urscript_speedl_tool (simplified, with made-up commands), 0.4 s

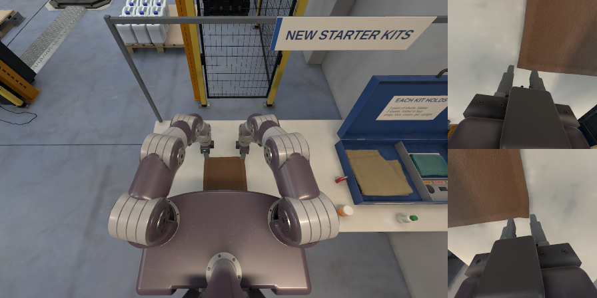R 111 955 466, 0 99 -12, 1 12 99, 33. L -101 954 471, 0 100 -10, -1 -10 -100, 36. Base. Head 0 62. Camera 1821, 0 88 47, 100 0 0

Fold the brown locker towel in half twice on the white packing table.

right: speedl(in_tool([0.000, 0.016, 0.060, 0.00, 0.00, 0.00]), a=5)
right: rq_move(166)
left: speedl(in_tool([0.003, -0.006, 0.062, -0.01, 0.00, 0.00]), a=5)
left: rq_move(171)
set_base([0.000, 0.000, 0.000])
set_head([0.00, 0.00])
